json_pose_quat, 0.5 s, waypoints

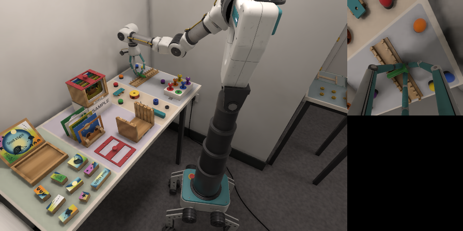R 533 -542 827, -9 5 -99, 4 -100 -5, 18, tips 0 -13 198, 14 9 199, -14 8 199. Base. Camera 180 680 1595, 5 -74 -68, -99 -11 4
{"arm": {"position": [0.533, -0.542, 0.827], "rotation": [0.024, -0.998, -0.022, 0.047], "gripper": 0.018, "thumb": [0.000, -0.013, 0.198], "index": [0.014, 0.009, 0.199], "middle": [-0.014, 0.008, 0.199]}, "base": [0.000, 0.000, 0.000]}

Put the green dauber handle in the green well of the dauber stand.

{"arm": {"position": [0.532, -0.539, 0.840], "rotation": [-0.015, -0.999, -0.027, -0.029], "gripper": 0.003, "thumb": [0.000, 0.005, 0.191], "index": [-0.011, -0.006, 0.187], "middle": [0.010, -0.006, 0.188]}}
